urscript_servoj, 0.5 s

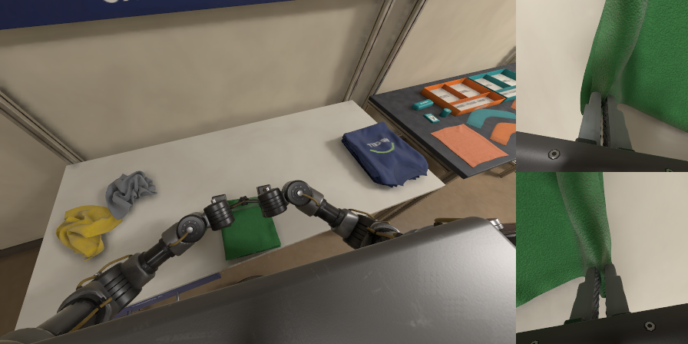R joints 17 18 -42 109 -55 -85 10, 459 -123 912, 50 -1 -87, 87 0 50, 9. L joints 24 13 -63 103 -14 -89 -12, 459 39 912, 50 0 -87, -87 0 -50, 5. Torso joints 918. Base. Head -14 54. Camera 119 -17 1604, 56 -14 -81, -25 -97 0
servoj([0.2975, 0.3184, -0.7366, 1.8967, -0.9586, -1.4835, 0.1729]) # right
rq_move(235) # right
servoj([0.4143, 0.2346, -1.0987, 1.8026, -0.2512, -1.5462, -0.2083]) # left
rq_move(244) # left
set_torso([0.918])
set_base([0.000, 0.000, 0.0000])
set_head([-0.2483, 0.9499])

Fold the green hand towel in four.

servoj([0.7355, 0.4646, -1.6437, 2.0296, -0.8682, -1.5591, 0.9361]) # right
rq_move(239) # right
servoj([0.7559, 0.2854, -1.8054, 1.9148, -0.1483, -1.6226, 0.3752]) # left
rq_move(243) # left
set_base([0.000, 0.000, -0.0001])
set_head([-0.2493, 0.9495])
